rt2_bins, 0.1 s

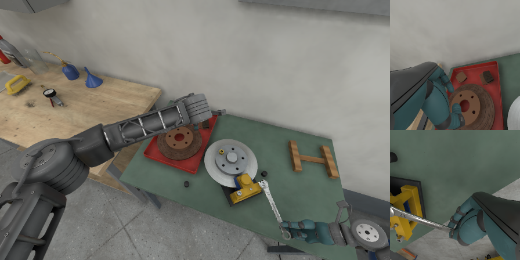R 335 -314 105, 8 99 -10, -1 -10 -99, 0, tips 14 41 123, 23 53 125, 6 54 125, -10 43 56. L 663 38 268, 3 0 -100, -95 -30 -3, 14, tips 17 -26 107, 17 -68 108, 6 -43 74, -10 -41 66. Base. Camera 234 5 779, 61 4 -79, 7 -100 0

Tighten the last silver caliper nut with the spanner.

0 126 142 128 128 129 104 255 128 128 128 128 128 128 128 128 128 128 128 128 128 128 128 128 128 128 216 128 128 128 128 128 128 128 128 128 128 128 128 128 128 128
